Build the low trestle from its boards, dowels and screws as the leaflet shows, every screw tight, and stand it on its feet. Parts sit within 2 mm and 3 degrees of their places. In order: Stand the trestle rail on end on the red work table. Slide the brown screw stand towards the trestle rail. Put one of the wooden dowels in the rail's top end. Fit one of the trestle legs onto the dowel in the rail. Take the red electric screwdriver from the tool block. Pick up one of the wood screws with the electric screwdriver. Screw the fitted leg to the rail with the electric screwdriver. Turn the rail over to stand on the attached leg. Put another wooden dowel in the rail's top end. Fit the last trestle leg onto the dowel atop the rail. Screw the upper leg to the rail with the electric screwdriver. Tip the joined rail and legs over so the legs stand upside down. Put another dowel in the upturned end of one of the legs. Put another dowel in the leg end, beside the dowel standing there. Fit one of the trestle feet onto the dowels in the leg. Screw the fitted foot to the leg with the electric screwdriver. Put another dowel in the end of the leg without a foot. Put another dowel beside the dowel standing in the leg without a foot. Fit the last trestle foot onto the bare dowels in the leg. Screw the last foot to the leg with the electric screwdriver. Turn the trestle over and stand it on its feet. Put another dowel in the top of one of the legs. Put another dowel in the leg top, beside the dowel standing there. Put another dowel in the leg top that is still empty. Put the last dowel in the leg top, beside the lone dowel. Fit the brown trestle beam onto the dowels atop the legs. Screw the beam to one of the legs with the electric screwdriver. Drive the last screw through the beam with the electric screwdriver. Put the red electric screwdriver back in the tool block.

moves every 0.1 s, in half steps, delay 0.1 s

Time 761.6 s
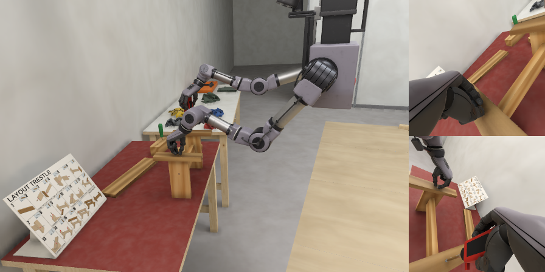C520 R467600651487599508417493445032t495518621i522561623m505569624r487577621l468566610e564570633 L454634571499600500589501454004t515463625i521443626m505443625r489460566l473462559e550611539

R504540501
R504540501
R504542501 Lt500501500
Lt500501501i500499500
R504542501
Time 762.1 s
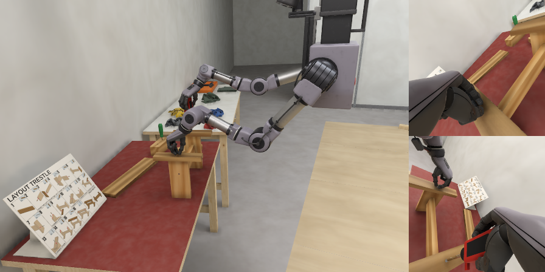C520 R466600651487599508417493445032t494518621i522561622m505569624r487576621l468567610e564570633 L454634571499600500589501454002t515461624i521444625m505443625r489460566l473462559e550611539

R504542501 Lt500502501
hold
R504542501
Lt500503500
R505542502
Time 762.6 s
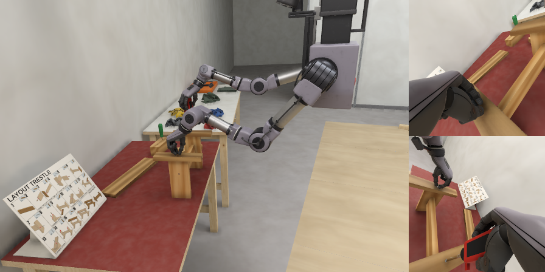C520 R466601651487599508417493445031t494518621i522560622m505569624r487576621l468567610e564570633 L454634571499600500589501454002t515461624i521443625m505443625r489460566l473462559e550611539

Lt500504500
R506542500 Lt500503501
R506542500 Lt500503501
R504544501
hold
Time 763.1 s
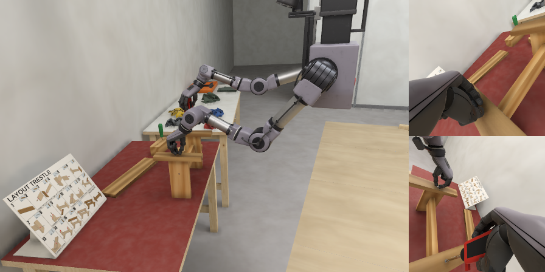C520 R466601651486599508417493444031t492518620i522559622m505569624r487576621l468567610e564570633 L454634571499600500589501454004t515462624i521444625m505443625r489460566l473462559e550611539

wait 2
Lt499503501
R506538500 L506504498t499508501i501494500m500496500
R506528500 L506502498t499510501i501492500m500495500
R506516500 L505494496t500511501i500495500
R504500501 L503486497t500508501
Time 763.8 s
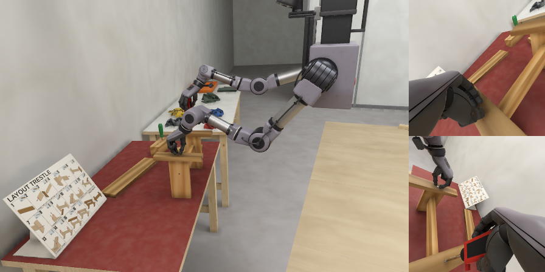C520 R466601651487599508417493444031t493518620i522559622m505569624r487576621l468568610e564570633 L454634571499600500589501454012t515467624i522439625m505440625r489460566l473462559e550611539

R503484501 L502476499t500501500
R499468503t523550482i499483494m500486496r501493499l500500499 L500472500t500496499
R496456501t518549481i498478491 L498472501t500495499
R496456501t514547482m500483494r501493499 L496478501
R500470500 L499488503
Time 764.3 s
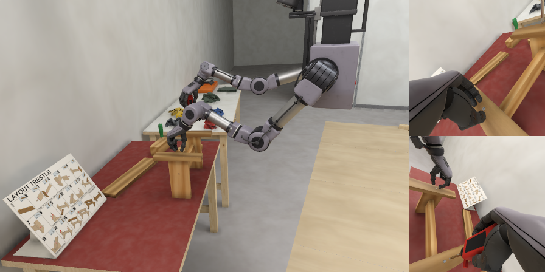C520 R467595652486599507416492446034t502520622i522567625m505572626r487576622l468566609e564569633 L455628571499600500589501454017t515470624i522438625m505438625r489460566l473462559e548610540

Rt512547482l500499500
R500494500
hold
Rt513546482i498477490 L500502500
Lt500501500i500498501m500499500
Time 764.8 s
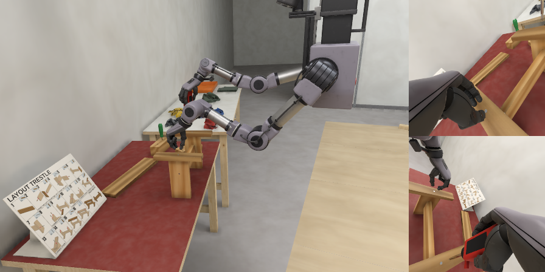C520 R467591651486599507416492446033t498520622i522565624m505571626r487577622l468565609e563567633 L455627571499600500589501454016t515469624i522438625m505438625r489460566l473462559e548609540

Lt500510502i501488503m500493502r500502505l500501501
Lt500525502i503473502m500478503r500499525l501503515
Lt500536500i503467500m500471503r499472550l499490539
Lt500533497i503471497m500470500r496444548l492457546
Rt514546483r501492498 Li502484496m500477497r496444527l487437526
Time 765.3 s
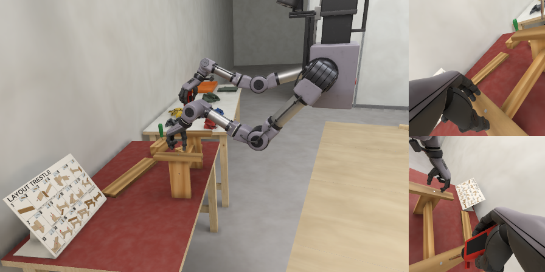C520 R467591652486599507416492446032t496520621i522564624m505571625r487577622l468565609e563567633 L455627571499600500589501454063t515492627i524411628m505418628r489457596l474465579e548609540

Lm500485497r497463505l490452505
Lm500493498r498482498l495475494
Li500499500
Ll499496498
hold
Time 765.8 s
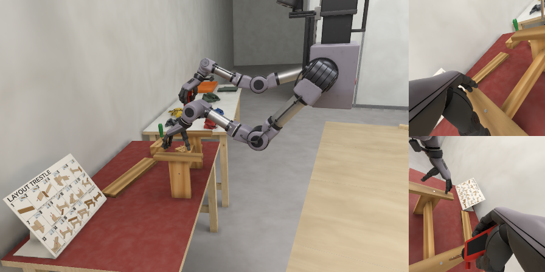C520 R467591652486599507416492446032t494520621i522563624m505571625r486578622l468565609e563567633 L455627571499600500589501454096t515512623i526394624m505394625r484395622l461400604e548609540

hold
Rt515546483i498480491r502493499
hold
hold
hold
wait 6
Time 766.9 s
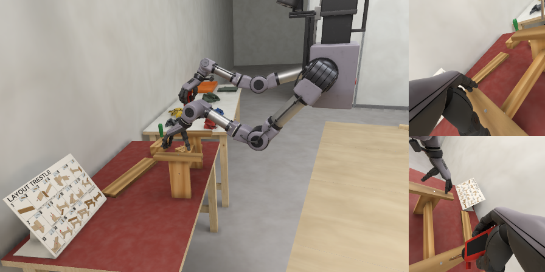C520 R467591652486599507416492446031t494520621i522562623m505571625r486578622l468565609e563567633 L455627571499600500589501454096t515512623i526395624m505394625r484394622l460398603e548609540

hold
L505492483502496506500
Rt514546484r502492499 L509486465504490511500
L515482441509484518500
L518480426511480524500
L525480417509480526500
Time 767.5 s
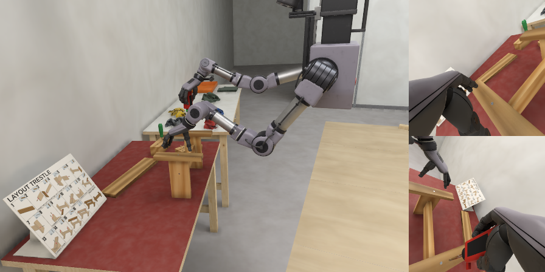C520 R467591652486599507416492446031t492520621i522561623m505570625r486578622l468565609e563567633 L457624562489599504592511461096t515512623i526395624m505394625r484394622l460398603e552614534

L531484415509480526500
L535486415510480528500
L540486416510480528500
L547486417509480531500
L549486423506480530500
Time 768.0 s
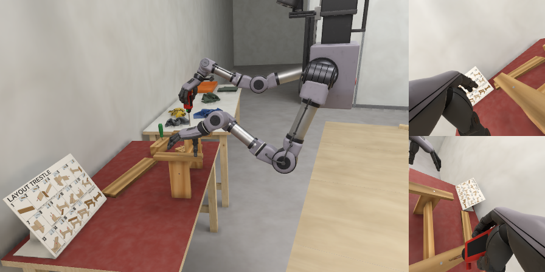C520 R467591652486599507416492446031t492520621i522561623m505570625r486578622l468565609e563567633 L465619541464593508591537480096t515512623i526395624m505394625r484394622l460398603e568624511

Rt517546484m500484494r502492499 L548488434506482528500
L541490449504486524500
L530494466502490516500
L519496481502494510500
L505498492
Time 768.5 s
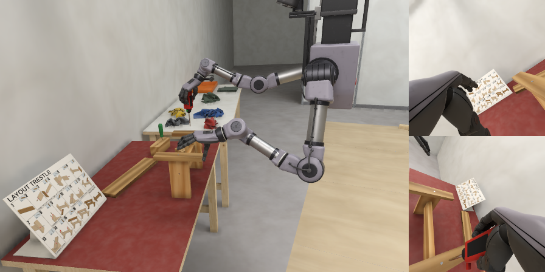C520 R467592651486599507416492446031t492520621i522561623m505570625r486577622l468565609e563567633 L475616527445583505583555493096t515512623i526395624m505394625r484394622l460398603e587624490

L501500497
hold
hold
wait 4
B501500499
B505499489
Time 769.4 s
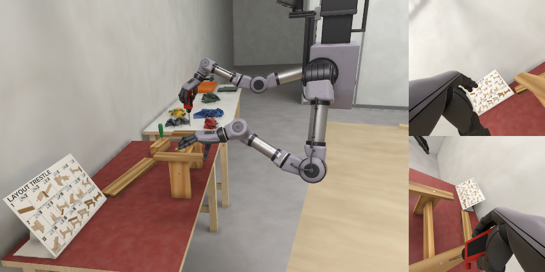C520 R467591652486599507416492446031t492520621i522561623m505570625r486577622l468565609e563567633 L475616526444583505582556494096t515512623i526395624m505394625r484394622l460398603e589624489

B512497472
B520494454
B525492443
L499500503 B527491438
B524493444
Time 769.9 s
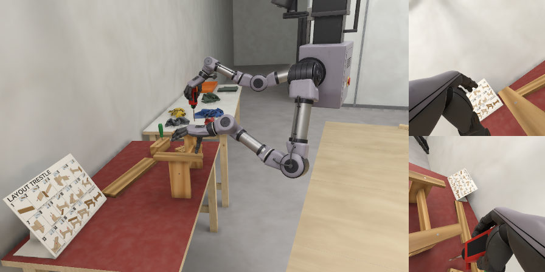C520 R474591679487599509410492458031t492520621i522561623m505570625r486577622l468565609e566567646 L465616554445583513581556483096t515512623i526395624m505394625r484394622l460398603e575624499

B519495455
B511497475
B505499487
B508500482
B516500464
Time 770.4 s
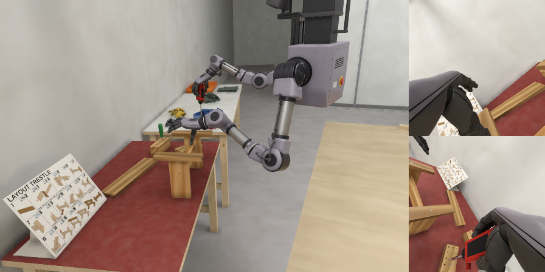C520 R483592702488599510405492469031t492520621i522561623m505570625r486577622l468565609e571567660 L459616578447583519578556473096t515512623i526395624m505394625r484394622l460398603e560624513

Rt518547483i498481491r502493499l500501500 B524499447
B528498439
B528498439
B524499447
B516500464
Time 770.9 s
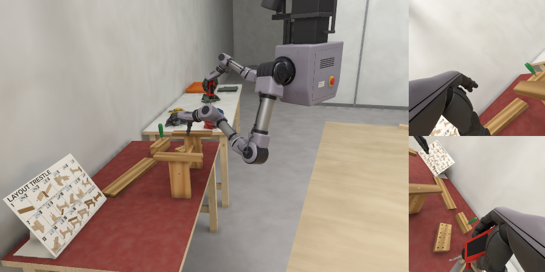C520 R501591735490599513401492488031t493520621i522561623m505570625r486577622l468566609e579567675 L454616618452583529572556459096t515512623i526395624m505394625r484394622l460398603e542624533

L501500496500500500500 B507500483
hold
hold
hold
hold
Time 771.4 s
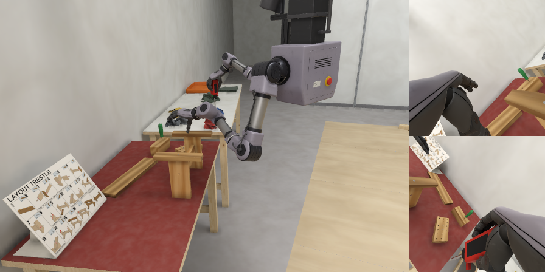C520 R506592741491599513401492492031t493520621i522561623m505570625r486577622l468566609e582567680 L454616627453583531570556456096t515512623i526395624m505394625r484394622l460398603e536624540

hold
hold
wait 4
R500506500e500508500 L500508500e500508500
R500522500e500524500 L500524500e500524500
R500540500e500540500 L500542500e502538499
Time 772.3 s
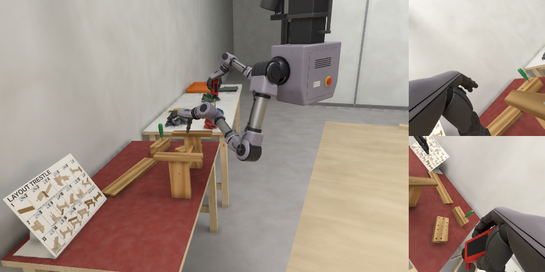C520 R506592741491599513401492492031t493520621i522561623m505570625r486577622l468566609e582568680 L454616627453583531570557456096t515512623i526395624m505394625r484394622l460398603e536624540

R500550500e500546500 L500552500e504544501
R500552500i498480491m500483493r502493499l501500501e502548499 L500554500e506546500
R500544500r502493499l501500501e500544500 L500546500e502544499
R500538500r502493499l501499500e500542500 L500542500e498544501
R498528501r502493499l501499500e499538503 L499532503e492544503
